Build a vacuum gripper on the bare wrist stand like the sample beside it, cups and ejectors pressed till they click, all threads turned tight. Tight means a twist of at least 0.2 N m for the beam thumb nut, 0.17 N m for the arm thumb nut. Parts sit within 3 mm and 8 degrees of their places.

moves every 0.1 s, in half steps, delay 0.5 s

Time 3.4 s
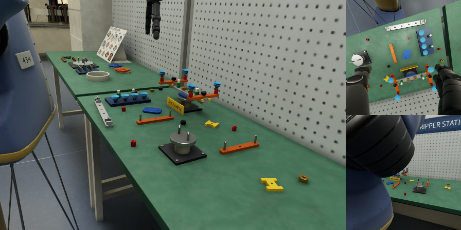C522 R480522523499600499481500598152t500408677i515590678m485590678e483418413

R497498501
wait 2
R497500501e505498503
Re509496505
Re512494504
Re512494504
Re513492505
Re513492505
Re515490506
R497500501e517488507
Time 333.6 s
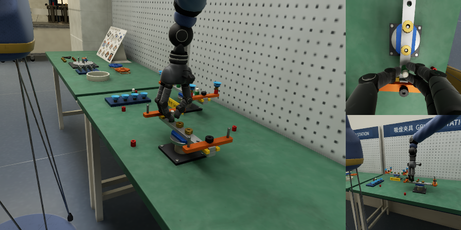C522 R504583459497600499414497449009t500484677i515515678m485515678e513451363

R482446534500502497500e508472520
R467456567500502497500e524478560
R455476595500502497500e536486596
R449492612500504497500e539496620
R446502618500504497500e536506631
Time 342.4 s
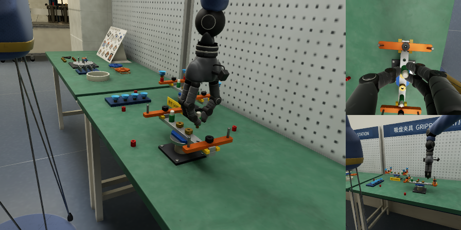C522 R523572425499600500414499449007t500484676i515515678m485513678e492448330

hold
hold
hold
hold
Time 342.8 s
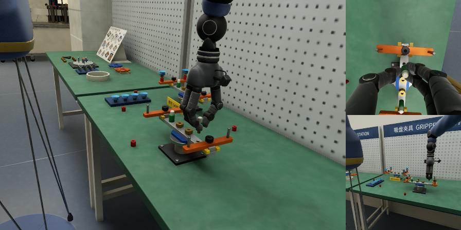C522 R524575424500600500414499449007t500484676i515515678m485513678e492449330

hold
R497514503
R498530504500500503500e512502516
R500530503e511506514
R500520503e504506504
R494512500e500506500
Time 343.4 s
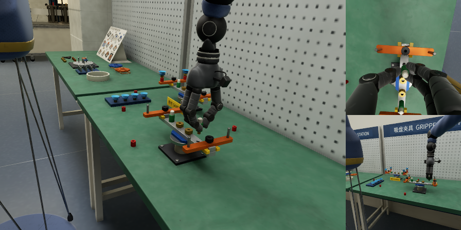C522 R524575424500600500414500449007t500484676i515515678m485513678e492450330

R497506500e500504500
R497506500e500506500
Re499508499
hold
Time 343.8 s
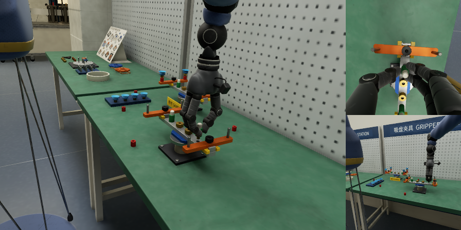C522 R524580425498600499414498449007t500484676i515515678m485513678e494450333

hold
hold
hold
R496502501t500514494i500488495m500489495
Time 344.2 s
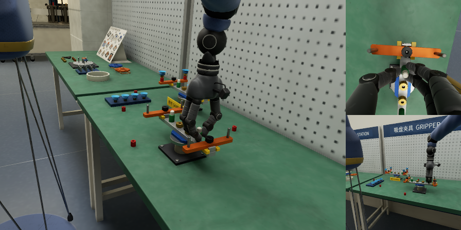C522 R524583425498600500414498449007t500485676i515515678m485513678e494451333

R499506501t500523489i500481492m500482492
R499508501t500527485i500477489m500478489
R497512500m500478490
R497518500t500526486i500476490
R497522500m500481492
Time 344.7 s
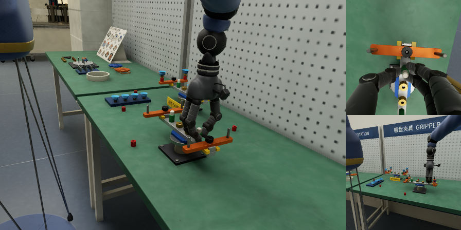C522 R524583425498600500414498449007t500485676i515515678m485513678e494451333

R497526500t500526486i500478491m500480491
R496528498
R496528498
hold
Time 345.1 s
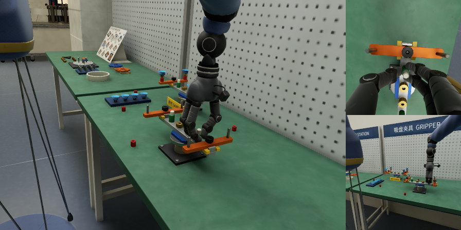C522 R524585425498600500414498449003t500487675i515515677m485510677e495452333

R494518500
R493510498
R493504498
R494500500
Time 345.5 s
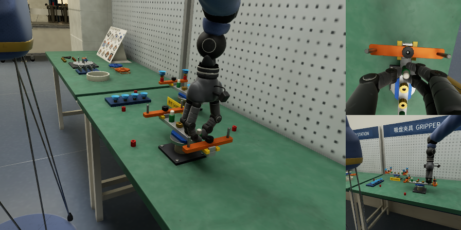C522 R524585425499600499414498449002t500488674i515515676m485509676e495452334

R494498500
hold
hold
R494496500t500521490i500480493m500485493
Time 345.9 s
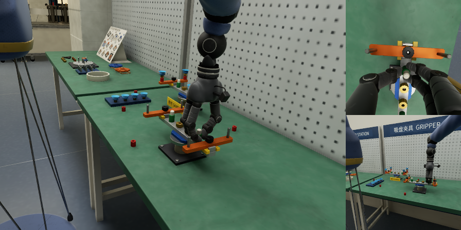C522 R524585425498600499414498449002t500488674i515516677m485509676e495452334

R494492500t500516493i500485495m500489495
R494488500t500511496i500489497m500493497
R494486500t500507497i500493498m500496498
R496486501t500505498i500494498m500498498
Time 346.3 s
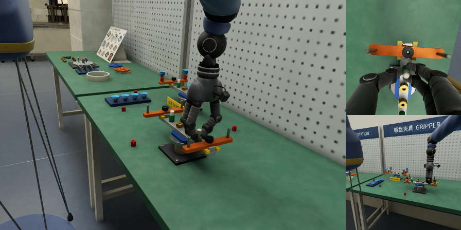C522 R524585425498600499414498449002t500488675i515516677m485509677e495452333

Rt500504499i500496499m500499499
Rt500503499m500500499
Rt500503499i500497499
R497488500t500503499m500501500
Rt500503499
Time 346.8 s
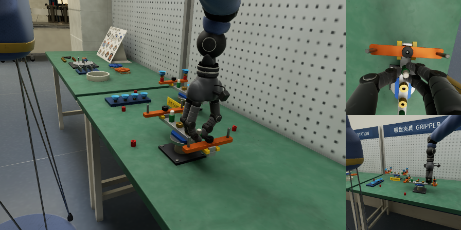C522 R524585425499600499414498449004t500486676i515516678m485509677e494452333

Rt500502499i500497499
Rt500501500i500499500
Rt500499500i500501500
Rt500498500i500502500m500501500
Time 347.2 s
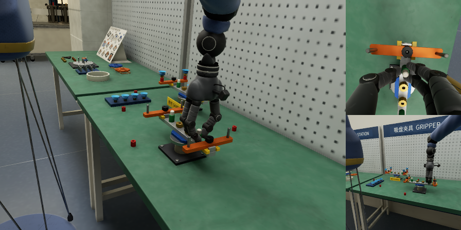C522 R524584425499600500414499449006t500485676i515517679m485511677e494452333

R497490500t500497500i500503500m500503500
R497472500t500496500i500504500m500504500e494490494
R491456503t500494499i500506499m500510499e493482493
R471452513499508499500i500503499m500509500
R446460524500516497500t500497500m500506500
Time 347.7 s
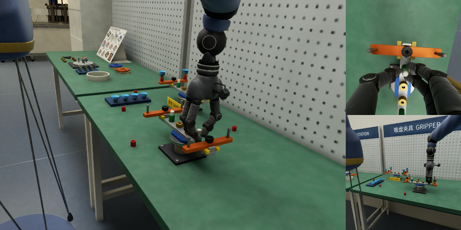C522 R524583425498600500414498449009t500483677i515518679m485512678e494452332

R421488536500522497500
R406516543500526500500
R398534547500528500500e527514535
R400540546500528500500e533516543
